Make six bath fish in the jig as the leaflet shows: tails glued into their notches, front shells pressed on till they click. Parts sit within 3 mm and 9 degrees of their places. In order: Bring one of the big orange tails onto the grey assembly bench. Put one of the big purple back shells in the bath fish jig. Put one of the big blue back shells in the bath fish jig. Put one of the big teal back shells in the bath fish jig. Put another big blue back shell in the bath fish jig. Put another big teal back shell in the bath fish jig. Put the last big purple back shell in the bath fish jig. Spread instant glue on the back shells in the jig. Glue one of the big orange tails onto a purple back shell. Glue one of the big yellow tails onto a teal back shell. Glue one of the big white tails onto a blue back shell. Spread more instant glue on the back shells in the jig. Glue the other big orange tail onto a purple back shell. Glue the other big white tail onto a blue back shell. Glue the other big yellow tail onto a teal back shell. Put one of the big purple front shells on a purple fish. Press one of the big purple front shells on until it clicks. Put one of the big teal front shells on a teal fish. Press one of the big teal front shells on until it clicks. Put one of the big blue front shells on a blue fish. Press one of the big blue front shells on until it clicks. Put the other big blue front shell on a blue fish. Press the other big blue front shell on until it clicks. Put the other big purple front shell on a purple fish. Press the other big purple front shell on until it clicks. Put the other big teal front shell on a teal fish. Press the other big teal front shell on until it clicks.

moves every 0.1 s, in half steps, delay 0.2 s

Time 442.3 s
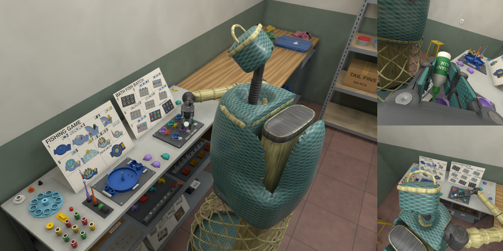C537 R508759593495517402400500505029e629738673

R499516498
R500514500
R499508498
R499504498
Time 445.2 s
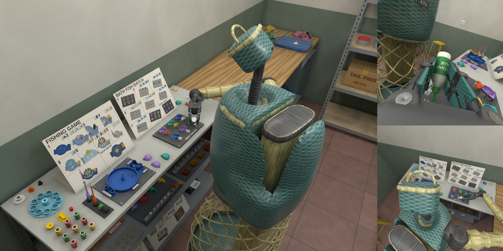C537 R520761607495517402400500505029e642734672

R499504498
R499502498
hold
hold
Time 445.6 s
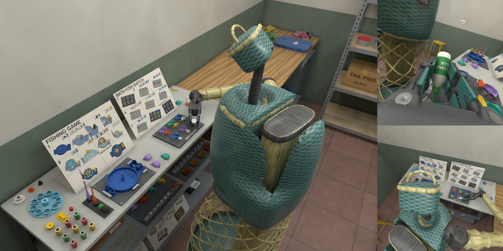C537 R520763607495517402400500505029e642735671

hold
R500488500e502500499
R501478497502500499500e504496501
R512472484510500499500e515484502
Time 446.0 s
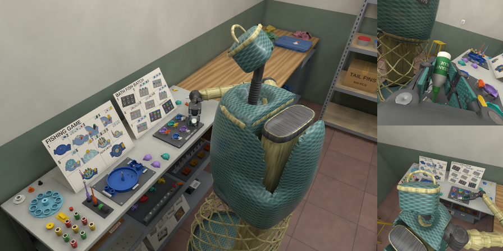C537 R520763607495517402400500505029e642735671

R522474470519500500500
R517480461535500499500
R501488458547498498500
R479494460554498498500
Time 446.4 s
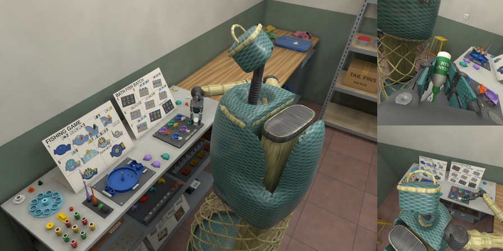C537 R523758602495528404400500505029e645731672

R465498463554498498500e434458523
R456500466554494498500e407462523
R452500467554490500500e389456522
R448500468555486502500e373448516
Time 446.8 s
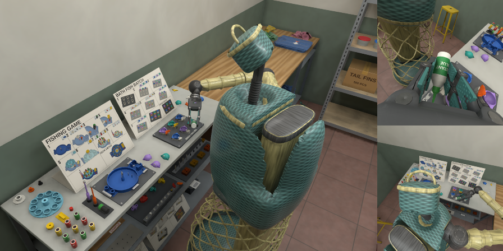C537 R518757593498563423400500503029e636720676

R448500468553480502500e363448509
R449500472550472505500e360446500
R452500473549468508500e363448490
R454498474547464510500
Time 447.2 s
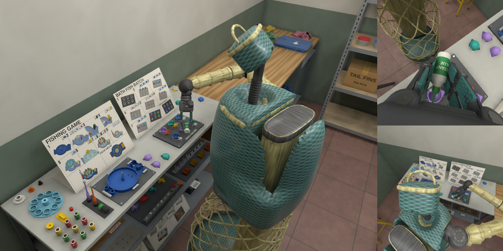C537 R509757587504586450400500492029e609710680

R456500474544460514500
R456500474543458516500e391450473
R455498476541458519500e400458468
R455498476539458524500e415460468
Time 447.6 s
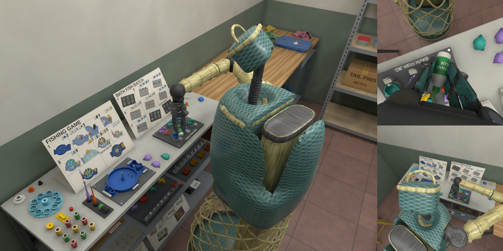C537 R497758581504599489408499461029e580698676

R454498472537458526500e420460464
R451500471537462530500e429466468
R447500472533464534500e437472467
R447502470532468536500e439478467
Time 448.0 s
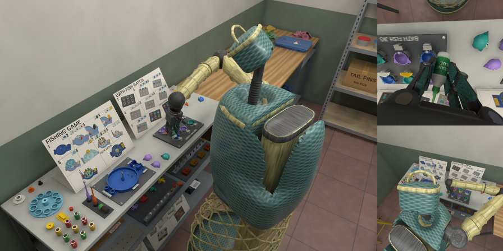C537 R488757577488598515422500437029e560689669

R446506469533474538500e433488460
R449516470531480540500e432498456
R452526473530486543500e431512454
R464532478524492537500e439522458
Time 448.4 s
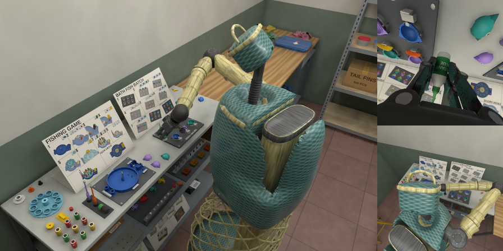C537 R474758569454582534441500419029e545684661

R476536482517496528500e441504453
R486532490512498519500e455492462
R492524494507498510500e470488472
R497522499503500503500e480484481
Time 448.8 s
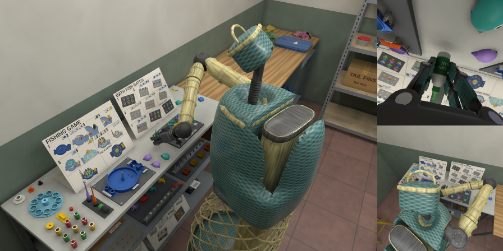C537 R467765565433561543446499416029e531685650

R501520502e485484484
R502518499500500500500e484480482
R502512499e486478483
R500506500
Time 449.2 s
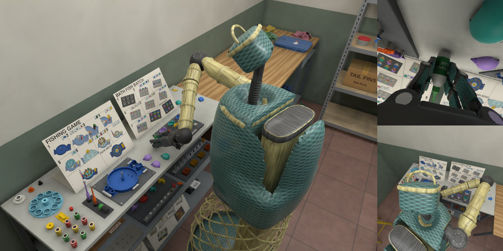C537 R466770565431557544446500416029e525682645

R500504500499500498527
R500502500
R500502500500500500500
hold
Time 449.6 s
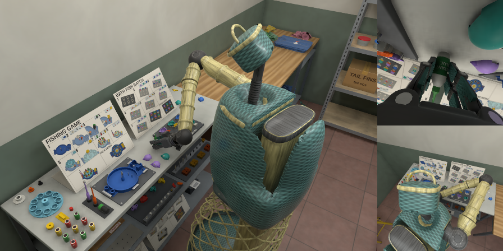C537 R466771565431558544446500416034e523679643

hold
hold
R508492493
R521482485e488464481
R535470477e482444468
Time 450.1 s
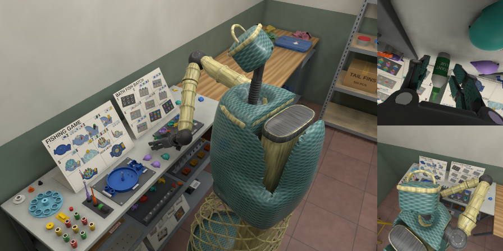C537 R466772565431557544446500416056e523680643

R540462473500500500504e488456474
R527460485499500498500e502466493
R511458503499500496500
R508444520495500491500
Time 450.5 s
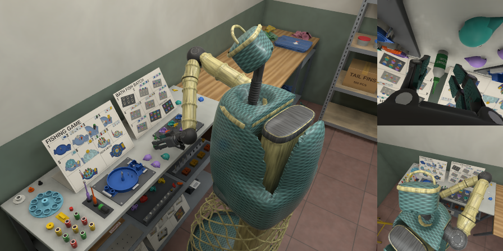C537 R473766560431557544446500416057e521671638

R516432537492500488500
R527444565490498487500
R536468587488496483500e641462590
R540486596488496483500
